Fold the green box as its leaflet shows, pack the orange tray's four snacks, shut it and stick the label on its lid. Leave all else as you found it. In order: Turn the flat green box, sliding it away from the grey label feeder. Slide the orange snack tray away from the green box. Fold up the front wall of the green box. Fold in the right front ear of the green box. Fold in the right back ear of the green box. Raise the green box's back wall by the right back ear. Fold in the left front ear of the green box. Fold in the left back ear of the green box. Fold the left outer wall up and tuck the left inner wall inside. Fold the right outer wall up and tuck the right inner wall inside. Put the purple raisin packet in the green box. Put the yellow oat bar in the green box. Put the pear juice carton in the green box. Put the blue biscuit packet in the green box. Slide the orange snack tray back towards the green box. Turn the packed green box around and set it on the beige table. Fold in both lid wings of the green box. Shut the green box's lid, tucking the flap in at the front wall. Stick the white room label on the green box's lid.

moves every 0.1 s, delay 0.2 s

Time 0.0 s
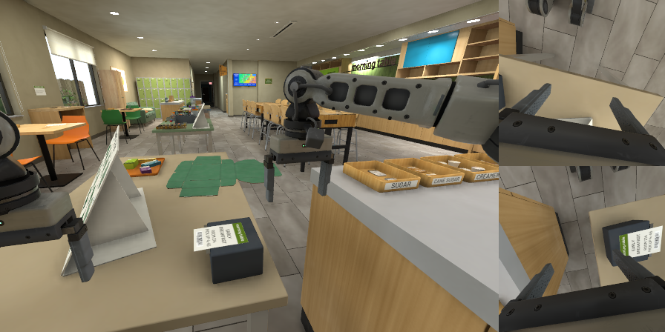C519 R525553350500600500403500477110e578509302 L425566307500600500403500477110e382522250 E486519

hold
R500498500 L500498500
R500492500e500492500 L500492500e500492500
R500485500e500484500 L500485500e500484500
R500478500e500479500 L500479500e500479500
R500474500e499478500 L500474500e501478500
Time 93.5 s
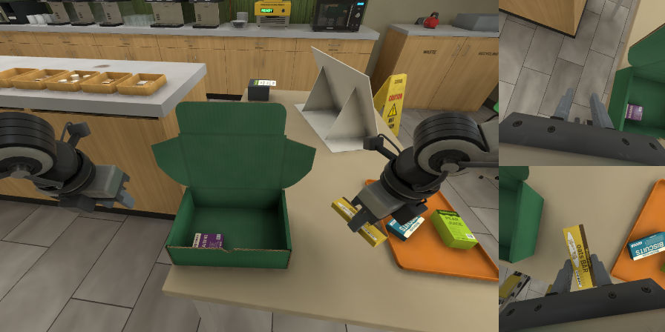C540 R552591312493598517591499541034e620522265 L433586321502593538600500496032e376521258 E500540

R435499508501514501500e443492547
R435500508501513501500e439496540
R434500509500513501500e436497533
R435501508500513500500
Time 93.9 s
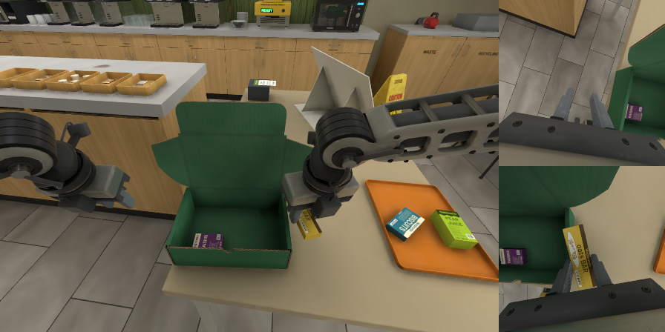C540 R524590315497598519598499519034e597517289 L433586321502593538600500496032e376521258 E500540

R439509507500512500500
R447520506500510501500
R468537505501506501500
R489550502
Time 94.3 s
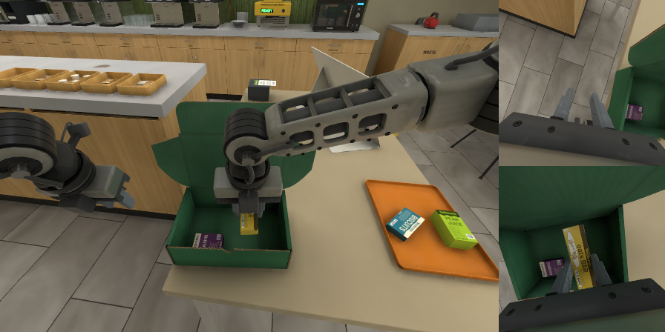C540 R496593319501598518600499500034e568518301 L433586321502593538600500496032e376521258 E500540

R500543501
R502527501500500500500
R501512500
hold
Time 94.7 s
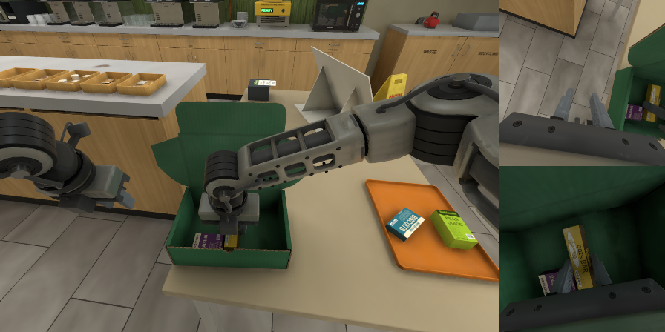C540 R491611320501598519600500496034e557529303 L433586321502593538600500496032e376521258 E500540

hold
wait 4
R501500501
hold
hold
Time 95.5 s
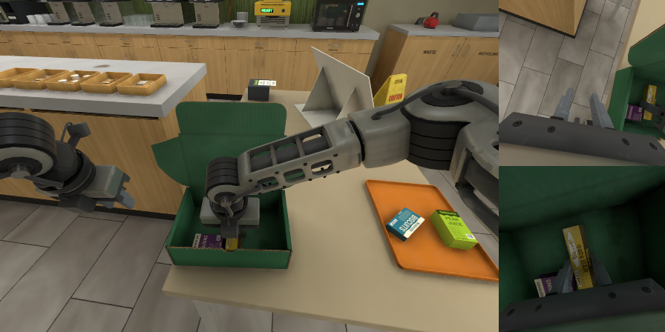C540 R491612320501598519600500496034e557531303 L433586321502593538600500496032e376521258 E500540

hold
R500500500500500500510
R500500500500500500508
hold
hold
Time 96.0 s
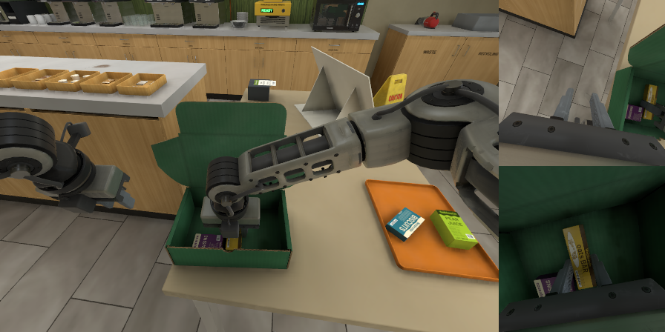C540 R491613320501598519600500496041e557531303 L433586321502593538600500496032e376521258 E500540

R500484500
R500457500
R510445498500500500517e517466496
R530455495500501500500e534468492
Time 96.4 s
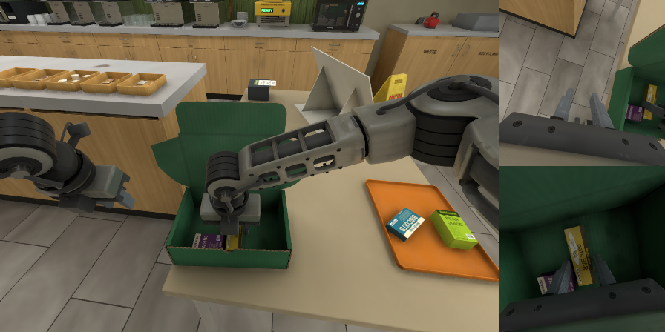C540 R491607320501598519600500496042e557529303 L433587321502593538600500496032e376521258 E500540

R549473494501501500500
R561489492501501500500
R566499491501502500500
R568502491501502499500
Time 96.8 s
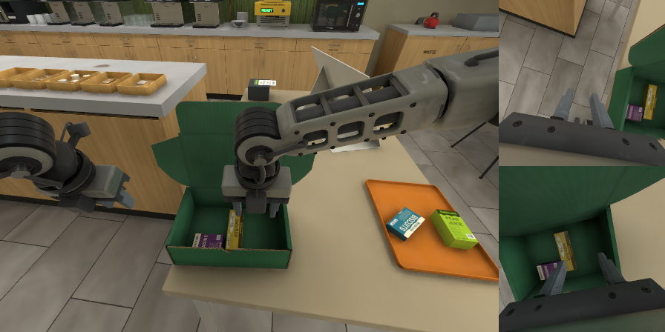C540 R506590318501598521600500495059e571517300 L433586321502593538600500496032e376521258 E500540

R568502491501501499500e561500463
R568502492502501499500e558503456
R568502494502502499500e556509449
R568504498502503499500e550512444
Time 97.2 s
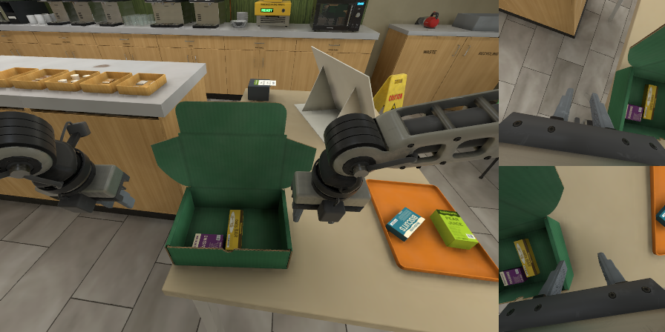C540 R536591314501597523600500493059e599516287 L433586321502593538600500496032e376521258 E500540

R568505502502503499500
R568505504502503499500
R569505505503503499500
R569505505503503499500
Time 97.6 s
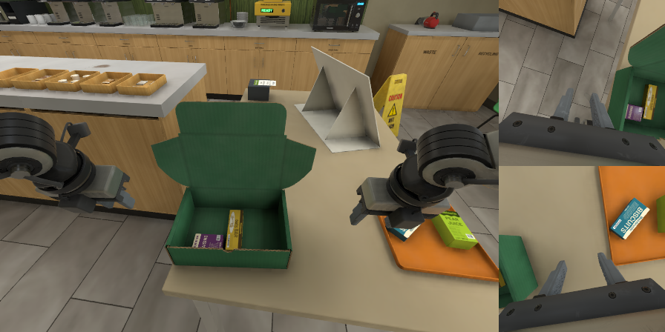C540 R565592313503597526599500490059e620522263 L433587321502593538600500496032e376521258 E500540

R568505505503503499500
R567504506503503499500
R568504506503503499500
R568505505503503499500
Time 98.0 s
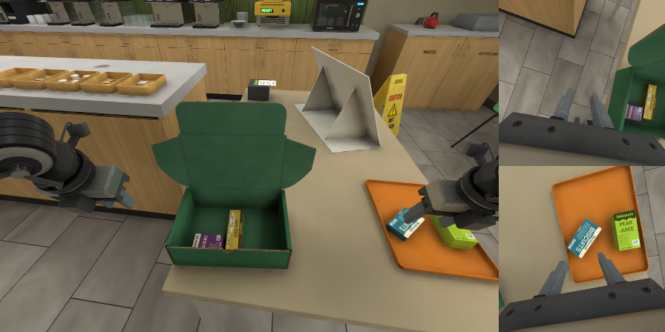C540 R595594315504595530599500485059e629531239 L433586321502593538600500496032e376521258 E500540

R552504504
R524502501
R505500501501500500500
hold
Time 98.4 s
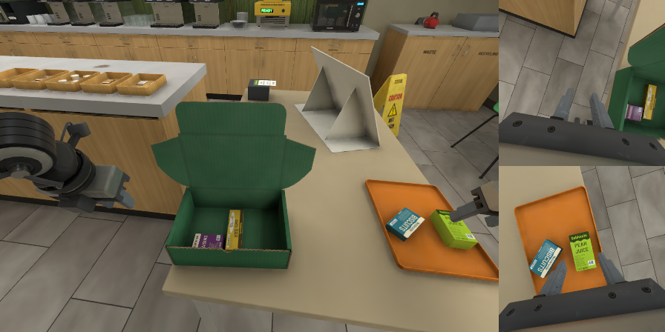C540 R620596317506594533598500482059e629534229 L433586321502593538600500496032e376521258 E500540

hold
R498519500
R497536500500499499500
R498534501
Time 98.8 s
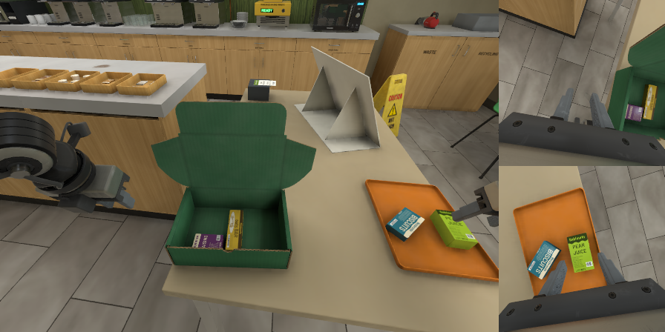C540 R620597317506594534598500482059e629535228 L433586321502593538600500496032e376521258 E500540

R499522500500500500496
R500510500
R500503500500500500496
hold
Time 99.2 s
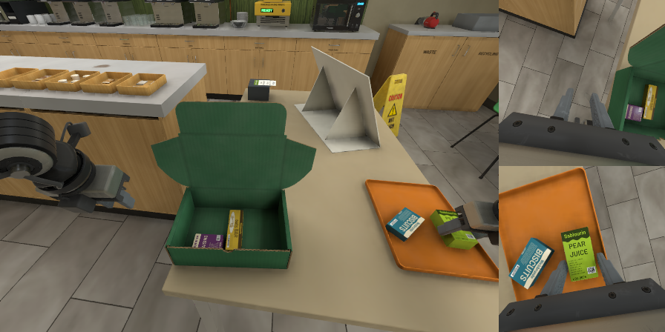C540 R620610317506594534598500483055e629534232 L433586321502593538600500496032e376521258 E500540

R500500500500500500496
hold
R500500500500500500496
hold
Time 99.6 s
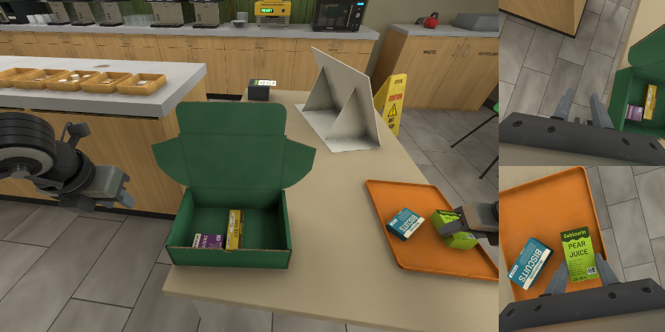C540 R620610317506594534598500483046e629534232 L433586321502593538600500496032e376521258 E500540

R499495500500500500496
R496473499
R488451499
R467457498500498500500
R446475496500497500500
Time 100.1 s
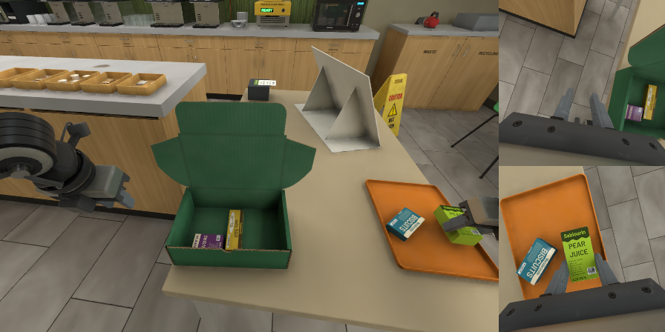C540 R618602317506594534598500483046e629534230 L433586321502593538600500496032e376521258 E500540

R435487496500497500500
R434491495500497500500
R434493495500497501506e495486537 Le501500500
R433493495500497501500
